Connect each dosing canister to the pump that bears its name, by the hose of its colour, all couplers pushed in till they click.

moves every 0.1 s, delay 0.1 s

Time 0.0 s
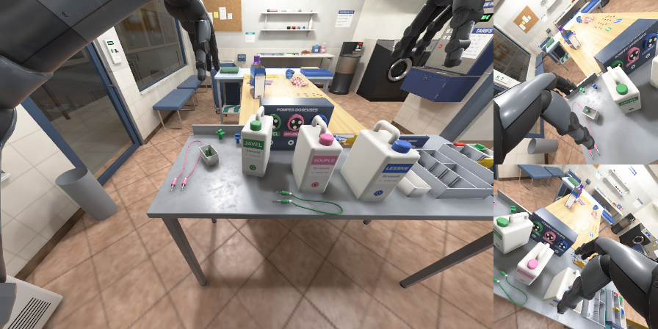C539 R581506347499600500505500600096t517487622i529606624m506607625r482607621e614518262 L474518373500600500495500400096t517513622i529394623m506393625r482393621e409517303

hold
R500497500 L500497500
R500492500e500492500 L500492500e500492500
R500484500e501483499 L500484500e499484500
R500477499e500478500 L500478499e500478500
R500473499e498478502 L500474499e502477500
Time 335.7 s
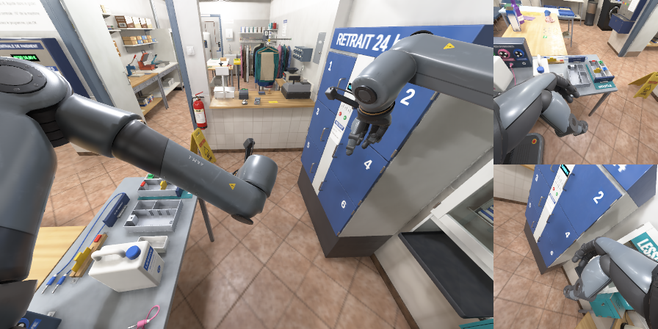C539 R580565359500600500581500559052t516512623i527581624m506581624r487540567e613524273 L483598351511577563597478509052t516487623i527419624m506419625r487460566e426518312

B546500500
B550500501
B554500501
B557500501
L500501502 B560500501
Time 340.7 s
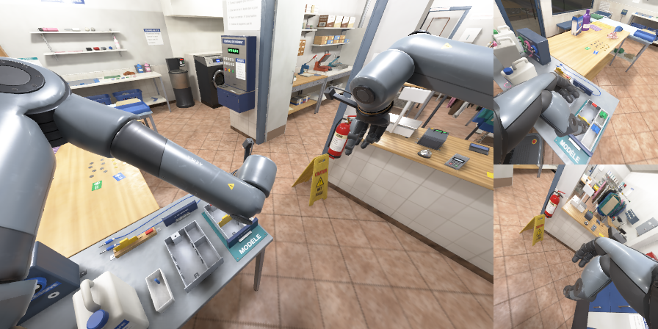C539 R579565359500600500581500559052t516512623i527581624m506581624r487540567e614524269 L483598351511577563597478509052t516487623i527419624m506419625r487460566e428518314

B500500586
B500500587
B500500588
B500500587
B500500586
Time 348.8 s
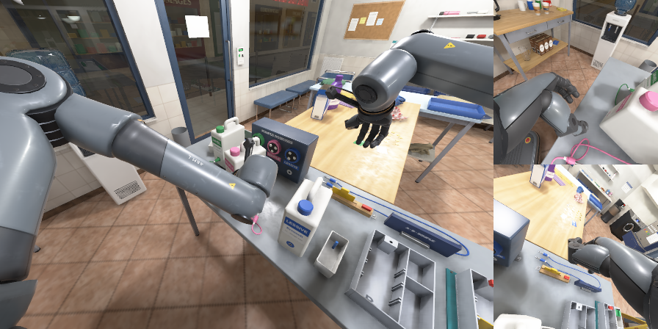C539 R580565359500600500581500559000t554586576i527587624m506587624r485572610e613524272 L483598351511577563597478509055t516491624i527414626m506426621r487460566e426518312

Rt503502495r500504504 Lt501521498i502481498m500530459
Rt502502495r500505504 Lt500516498m500516466
Rt502503495r500505504 Lm500506480
Rt501502495r500505504 Lm500501492
Rt501501497r500505503 Lm500501496
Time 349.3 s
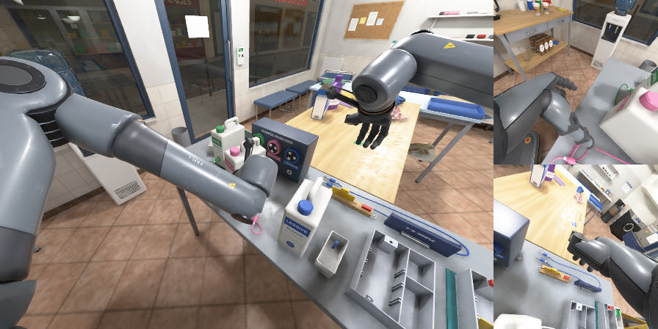C539 R580565359500600500581500559000t558589569i527587624m506587624r484579616e613524272 L483598351511577563597478509071t517513622i529395624m506455578r487460566e426518312

R498500501r500505503 L501502499t500498501i499507501
R491501508499498500500r500506503 L505510497500503500500t500492502i499513501
R482502516499496501500r500506502 L510520494500507501500t500489502i498515501
R473503525499495502500 L514530492500508501500t500487501i499513500
R466504530499494501500 L517537491500509500500i499512500
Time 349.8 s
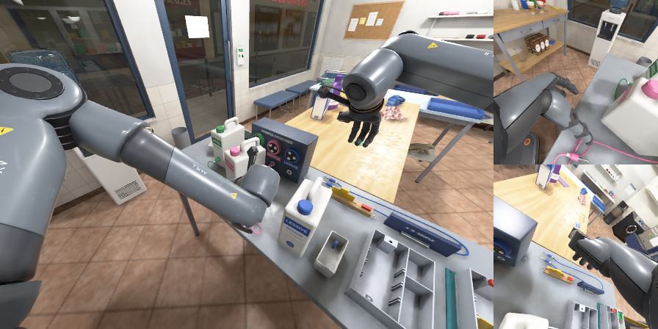C539 R574565364499600499579501562000t558589567i527587624m506587624r484588620e610524277 L486604349515577563598479503056t517505624i528410625m506456575r487460566e428520313

R460505534499493501500 L520542489500510499500t500495499i499512500
R456505536500492501500 L521543487500510498500t500495499i499512500
R454504536500492500500 L520538486500511499500t500491500i499512500
R452504536501492500500 L518531487500511500500t500490500i500505500
R451505535502492500500 L511525491500507500500t500491500i500505500
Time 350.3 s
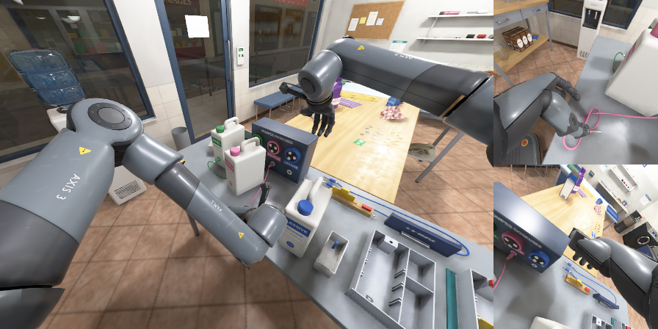C539 R551568383498600496569504572000t558590567i527587624m506587624r484588620e594526296 L498626342527577558596478484033t517492624i526428625m506456575r487460566e439533319

R451506534503492499500 L505520496499504499500t500492500
R452506532502492499500 L501511499t500491500
R453506530502493499500 L500503500500500500500t500490500
R458505526503494500500 Lt501489498i499512497m500500499r500500499
R465504522502494500500 L500500499t500499500i500501500m500501500r500500501
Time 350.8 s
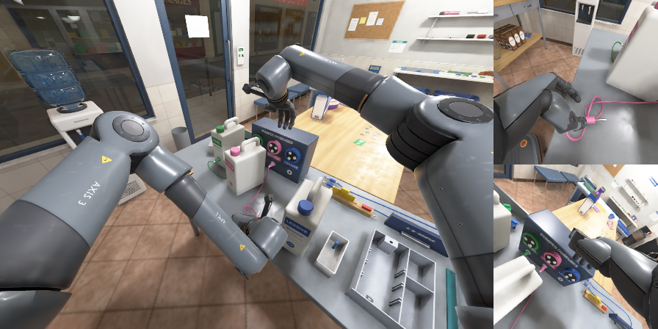C539 R525571401500600498558501581000t558590567i527587624m506587624r484588620e569529310 L500633340530577557595478479018t517478624i525432625m506456575r487460566e443538320

R474503517501495500500 Lt500495499i500503499
R481502512501497500500 Lt499501500i500494501m500500501r500500501
R490500507
hold
R500499500
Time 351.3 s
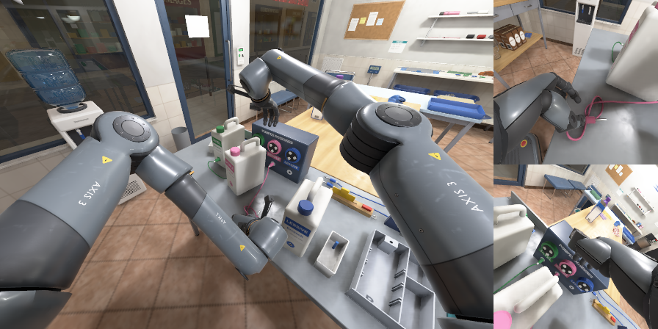C539 R515572408501600499554500584000t558590567i527587624m506587624r484588620e551532312 L500633340530577557595478479014t517475623i525433624m506456575r487460567e444538320

hold
Lm500500499
hold
L501500501
R500500500 L505502503501500501500
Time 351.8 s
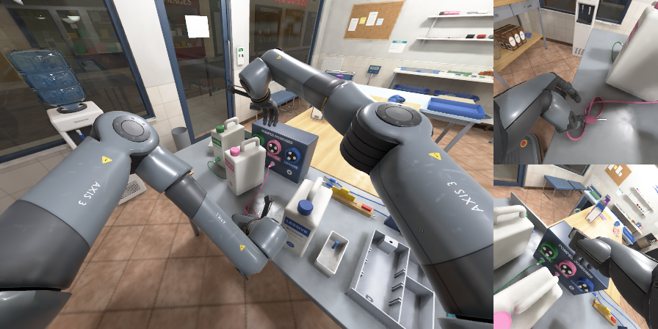C539 R514572408500600500554500584000t558589567i527587624m506587624r484588620e551532312 L501633341530577557595478479015t517475623i525432625m506456575r487460567e443538320

L510504506501499502500
L514507509501499503500
L514510509501499503500
L510512507501499502500
L505513504
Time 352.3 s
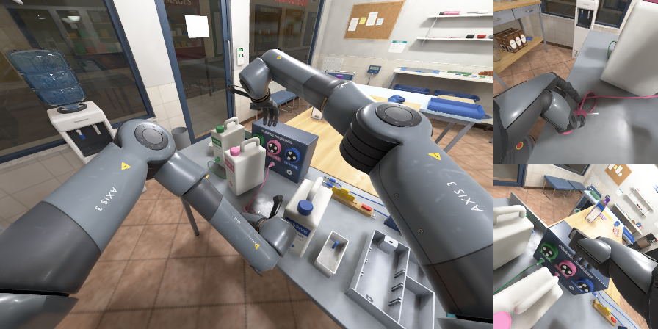C539 R514572408500600500554500584000t558590567i527587624m506587624r484588620e550532312 L506637345525577559597483481015t517475623i525432625m506456575r487460567e451543320

L502511502
L500508501
L500504501
hold
L500500500
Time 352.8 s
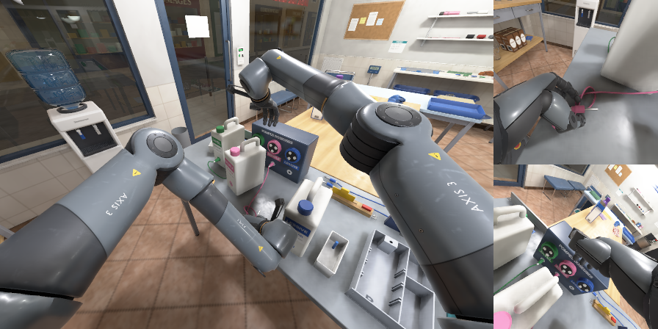C539 R514572408500600500554500584000t558590567i527587624m506587624r484588620e551532313 L507641346525577559597483481015t517475623i525432625m506456575r487460567e453546320

hold
hold
L500502501
L499504502
hold
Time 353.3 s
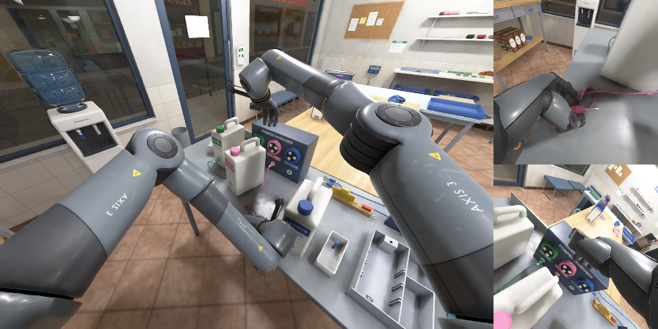C539 R514572408500600500554500584000t558590567i527587624m506587624r484588620e551532313 L507642346525577559597483481015t517475623i525432625m506456575r487460567e453546320

L500501500
hold
hold
hold
hold
hold
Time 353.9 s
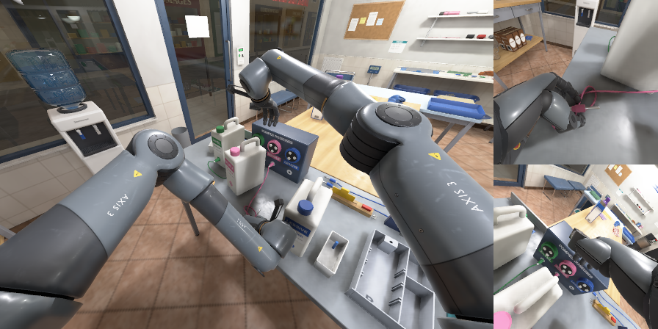C539 R514572408500600500554500584000t558589567i527587624m506587624r484588620e551532313 L507643346525577559597483481015t517475623i525432625m506456575r487460567e453547320

L501499501
hold
L500500500
hold
hold
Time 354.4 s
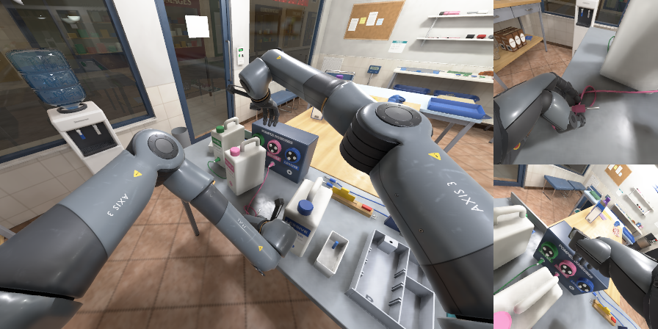C539 R514572408500600500554500584000t558589567i527587624m506587624r484588620e551532313 L507642346525577559597483481015t517475623i525432625m506456575r487460567e453547320

hold
Lt500496500i500504500
hold
hold
Lt500497500i499504500
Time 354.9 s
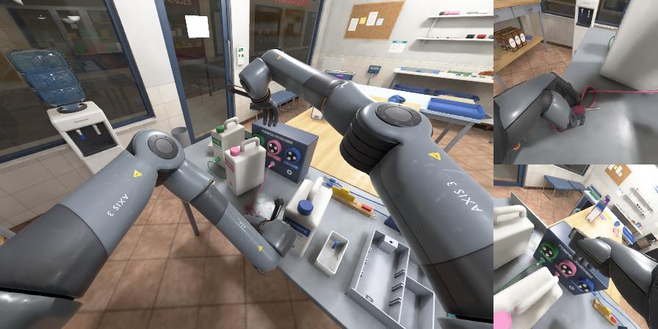C539 R514572408500600500554500584000t558590567i527587624m506587624r484588620e551532313 L507642346525577559597483481010t517472623i525435625m506456575r487460567e453547320

Li500504500
Lt500497500i500504500
Lt500497500i500504500
Lt500497500i500504500
Lt500501500i500501500
